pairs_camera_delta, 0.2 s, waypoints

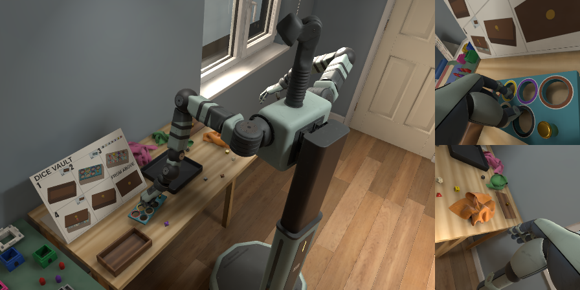R 285 -228 1914, -9 79 61, -99 -12 0, 81, tips 13 -10 103, 18 89 104, 3 90 105, -11 90 102. L -289 258 1500, -6 79 61, 91 -21 35, 2, tips 18 -32 104, 20 -56 106, 5 -38 53, -8 -36 47. Base. Camera 1194, 8 -78 -62

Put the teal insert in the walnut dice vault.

R: position x=+0 y=+0 z=+0 | L: position x=+1 y=-11 z=-13 rotation rx=-1.0 ry=-1.5 rz=+0.2 grip=-2 thumb thumb_x=+0 thumb_y=-23 thumb_z=-11 index index_x=-2 index_y=+27 index_z=-12 middle middle_x=+0 middle_y=+0 middle_z=+0 ring ring_x=+0 ring_y=+1 ring_z=+0 | base forward=+0 left=+0 turn_left=+0.0
